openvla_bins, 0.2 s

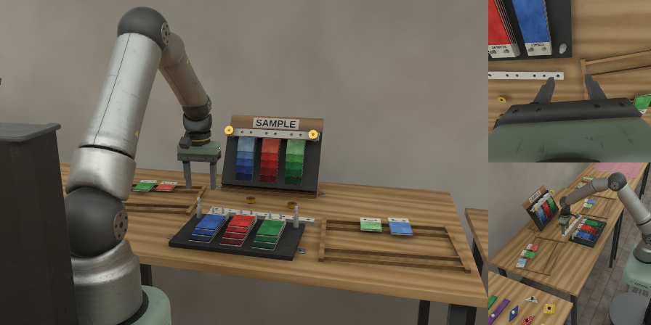R -120 60 1373, 2 95 32, -98 -5 22, 60. Base. Camera 533, -1 -96 -28

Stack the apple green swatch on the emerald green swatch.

103 123 154 132 123 126 139 128 128 128
